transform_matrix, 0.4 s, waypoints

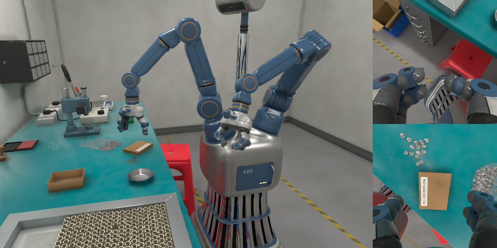R 1 -521 108, 3 -3 -100, -66 -75 0, 96, tips 0 -60 116, 15 59 117, -16 59 117. L 348 -213 139, 29 -37 -88, -79 -62 0, 25, tips 0 25 108, 15 -23 109, -16 -23 109. Camera 1087 -560 486, -92 24 -32, 25 97 -1
right matrix: 0.752 -0.659 0.033 0.001 -0.658 -0.752 -0.026 -0.521 0.042 -0.002 -0.999 0.108; gripper: 0.096; thumb: 0.000 -0.060 0.116; index: 0.015 0.059 0.117; middle: -0.016 0.059 0.117
left matrix: 0.545 -0.788 0.286 0.348 -0.695 -0.616 -0.371 -0.213 0.468 0.004 -0.883 0.139; gripper: 0.025; thumb: 0.000 0.025 0.108; index: 0.015 -0.023 0.109; middle: -0.016 -0.023 0.109

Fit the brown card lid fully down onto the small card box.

right matrix: 0.758 -0.652 0.004 -0.014 -0.652 -0.758 0.000 -0.504 0.003 -0.002 -1.000 0.100
left matrix: 0.545 -0.788 0.286 0.348 -0.695 -0.616 -0.371 -0.213 0.469 0.004 -0.883 0.139; index: 0.015 -0.024 0.109; middle: -0.016 -0.022 0.109
